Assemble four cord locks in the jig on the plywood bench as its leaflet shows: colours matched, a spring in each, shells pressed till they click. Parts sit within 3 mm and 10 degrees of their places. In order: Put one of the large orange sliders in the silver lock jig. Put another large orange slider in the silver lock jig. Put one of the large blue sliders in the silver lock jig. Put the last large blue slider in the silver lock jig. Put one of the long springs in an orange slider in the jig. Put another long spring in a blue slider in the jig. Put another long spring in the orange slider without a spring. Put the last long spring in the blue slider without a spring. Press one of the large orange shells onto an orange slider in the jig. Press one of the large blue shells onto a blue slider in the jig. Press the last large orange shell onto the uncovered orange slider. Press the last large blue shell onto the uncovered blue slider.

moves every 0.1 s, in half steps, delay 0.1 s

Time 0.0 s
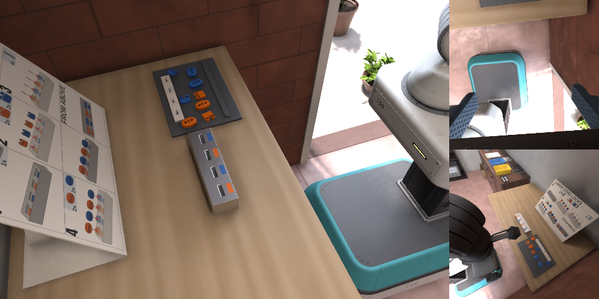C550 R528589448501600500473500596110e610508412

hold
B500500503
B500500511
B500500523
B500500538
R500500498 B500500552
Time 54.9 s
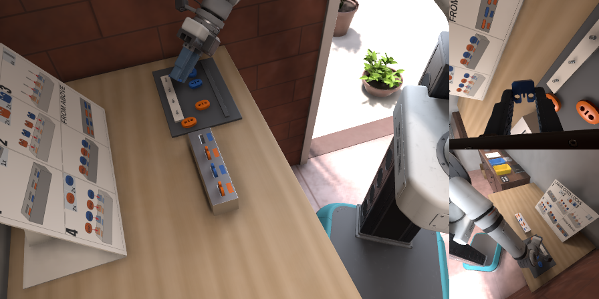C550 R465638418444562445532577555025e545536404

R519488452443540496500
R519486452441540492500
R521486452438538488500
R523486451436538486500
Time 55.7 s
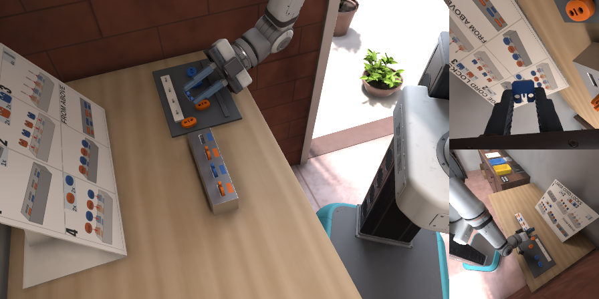C550 R473633398418526449550576458025e547533403

R526522463426532479500
R521540466428532479500
R513554469430530483500
R499560472438528486500
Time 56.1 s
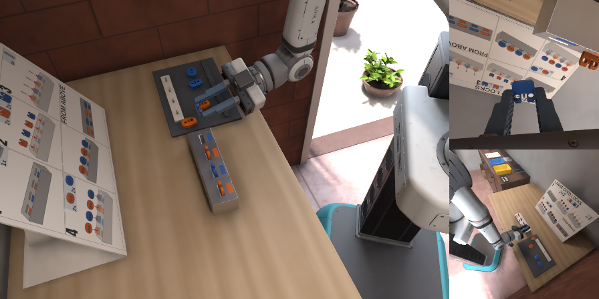C550 R478637391410514459543535417025e543538403

R492554479451524489500
R491534487471514493500
hold
hold
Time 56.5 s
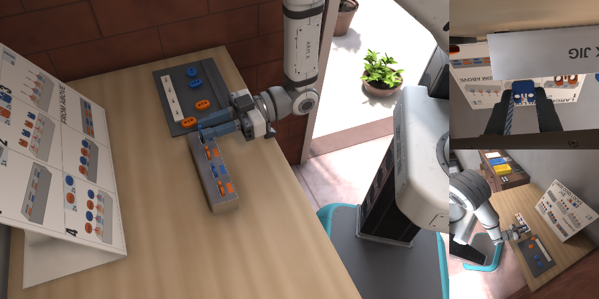C550 R477648386405509470530500405025e534549403

hold
R500500500
hold
R502504500
R502506500502502502500
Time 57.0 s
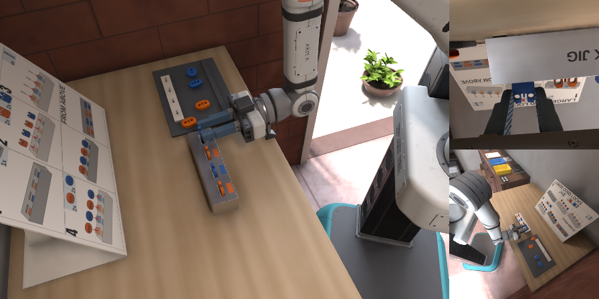C550 R477648386405509470530500405025e534550403

R500508500
R500508500
R500510500
R500512500
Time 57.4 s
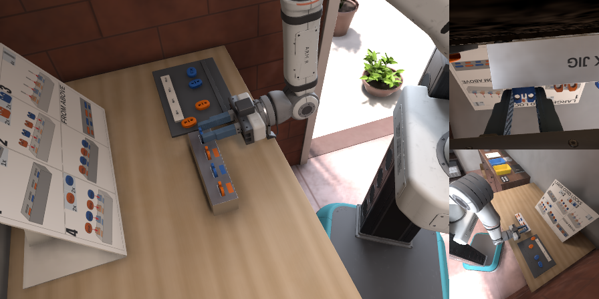C550 R477649386405509471529501404025e533551403

R500510500
R500508500
hold
hold
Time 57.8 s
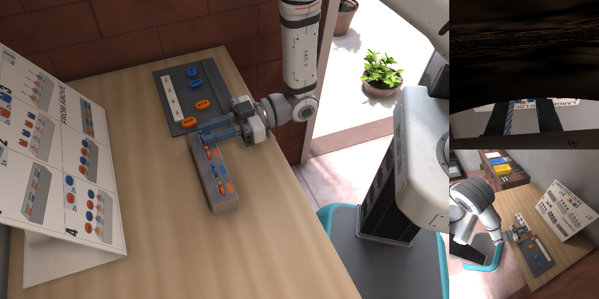C550 R478651386405509471529501404025e532553404

hold
R500500498500500500510
R500500498500500500506
hold
hold
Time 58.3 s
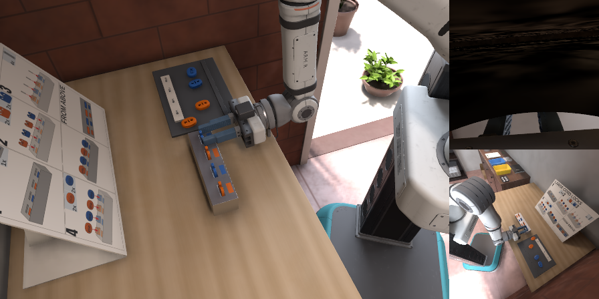C550 R477652386405509471529501404030e532554403

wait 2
R502498502
R504492502
R510480503
R519466504
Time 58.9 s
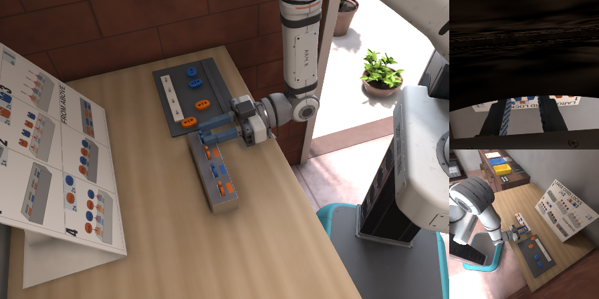C550 R478651386405509471529501404031e532553404

R521458508506492495483
R517458510517480488500
R507458511527470485500
R497458510532466483500
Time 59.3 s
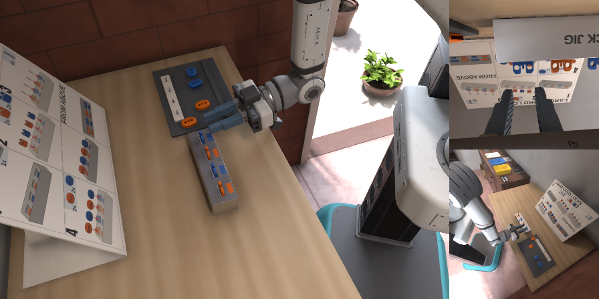C550 R482643388408516464537506407020e539543404

R489462511534466482500
R482466516535466484500
R478476520537464486500
R474486525539462488500
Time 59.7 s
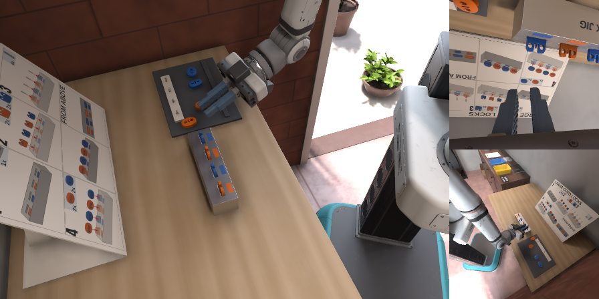C550 R479636391421535449559521422014e548529399

R473494529541462490500
R471500531543460492500
R471506531544458494500
R473512529544458496500
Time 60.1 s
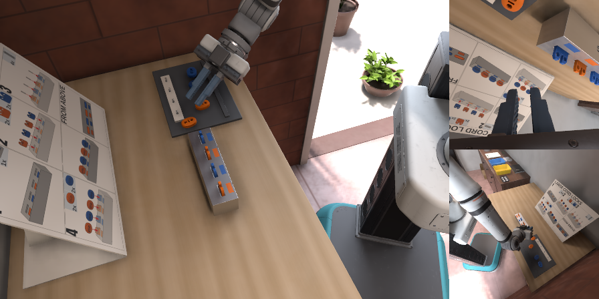C550 R474635397439556444579536451014e549525395

R475514527544456498500
R476516525544452499500
R476518523544450501500
R480522522543448504500
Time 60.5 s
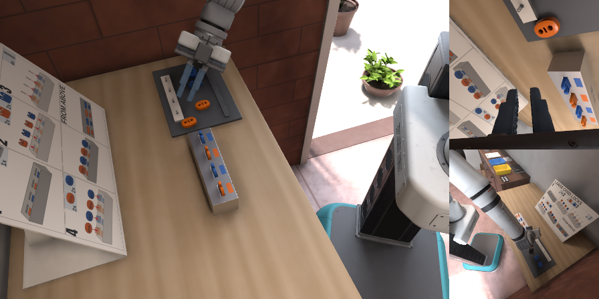C550 R469638402458574447589544491014e545527394

R482522522543444504500
R486524520541442506500
R486526518541438506500
R488526517539436506500
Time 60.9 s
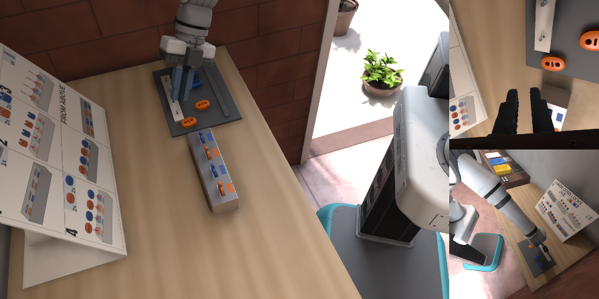C550 R465643407474587457582543538014e539531392

R490526517537434504500
R492526517535434504500
R493524515533434505500
R495524513530436503500
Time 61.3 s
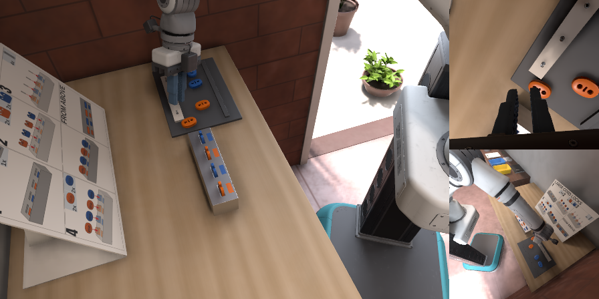C550 R463648410488595472552530580014e534535389

R495522513526438501500
R495522513524440502500
R497522510522442500500
R497520510522444500500
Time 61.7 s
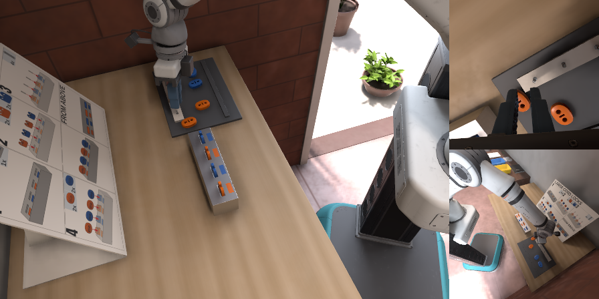C550 R462652413496599486512515598014e530538386

R497518510520448500500
R497518510518450498500
R497514506514462499500
R498506504508480499500
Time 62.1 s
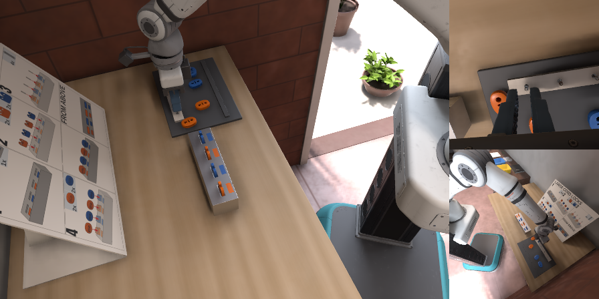C550 R462656415500600498475502597014e528540384

R500500500
hold
hold
R498508500
R498514500
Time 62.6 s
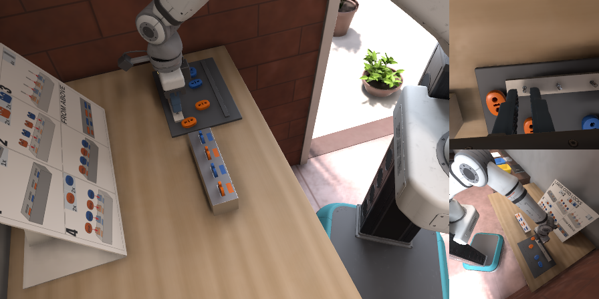C550 R461657415500600500471500596014e527541383

R498518500
R500514500
R502510500
R502506500
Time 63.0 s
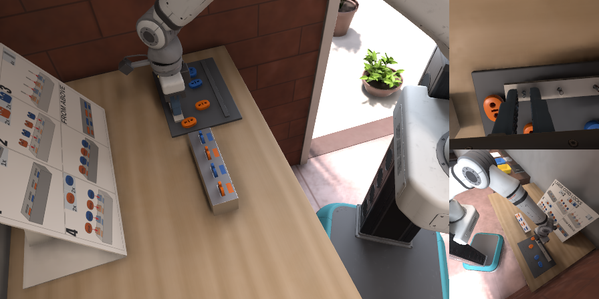C550 R461660415500600500471500596014e526542384

hold
R500500500500500500486
hold
hold
